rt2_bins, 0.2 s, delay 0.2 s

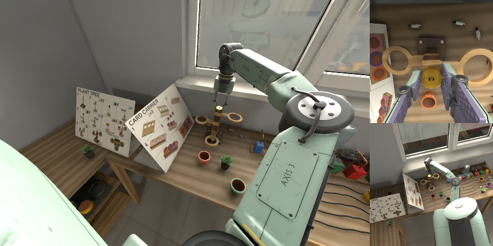R 796 190 222, 0 0 -100, 17 -99 0, 30. Base. Camera 228 45 573, 66 41 -64, 53 -85 0

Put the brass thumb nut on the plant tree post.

0 128 127 128 129 128 46 212 128 128 128
